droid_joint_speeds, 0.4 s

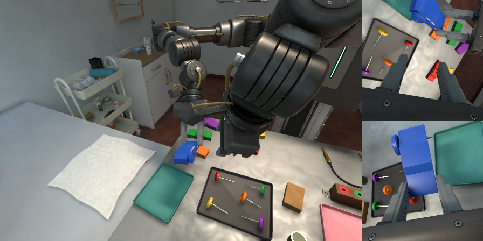R joints 92 40 -90 116 -49 -21 137, 590 -107 141, 52 50 -69, 46 -85 -27, 40. L joints 118 1 -124 56 -52 64 115, 611 10 244, -20 -41 -89, -69 -58 42, 46. Torso joints 623. Camera 847 169 517, -49 -62 -61, -75 66 -6

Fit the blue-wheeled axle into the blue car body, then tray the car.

[0.02, -0.41, -0.19, -0.78, -0.33, 0.21, -0.09, 1.00, 0.07, 0.01, -0.03, -0.01, -0.02, 0.08, -0.02, 0.58, -0.009]
